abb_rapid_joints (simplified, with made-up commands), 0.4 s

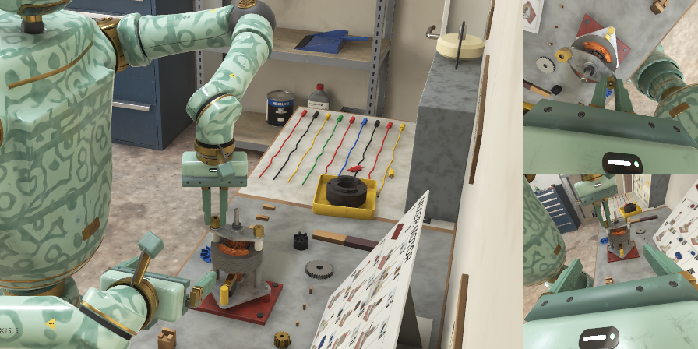R joints 61 72 -63 102 -49 75 -110, 433 -223 211, -4 95 -30, 100 4 0, 110. L joints 113 14 -105 107 126 -89 47, 408 10 170, 0 -1 -100, -93 -36 0, 15. Torso joints 301. Base. Camera 818 -995 823, -27 84 -46, 95 32 2
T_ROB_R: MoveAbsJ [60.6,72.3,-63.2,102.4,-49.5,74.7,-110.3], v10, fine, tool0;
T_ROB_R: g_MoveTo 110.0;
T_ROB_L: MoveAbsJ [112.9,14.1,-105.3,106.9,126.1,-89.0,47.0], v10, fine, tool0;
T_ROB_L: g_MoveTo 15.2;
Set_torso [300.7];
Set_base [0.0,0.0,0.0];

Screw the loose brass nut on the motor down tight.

T_ROB_R: MoveAbsJ [60.6,72.3,-63.3,102.5,-49.5,74.6,-110.3], v10, fine, tool0;
T_ROB_L: MoveAbsJ [104.4,15.8,-96.4,106.6,125.2,-100.6,-1.9], v100, fine, tool0;
T_ROB_L: g_MoveTo 10.2;
Set_base [0.0,0.1,0.0];
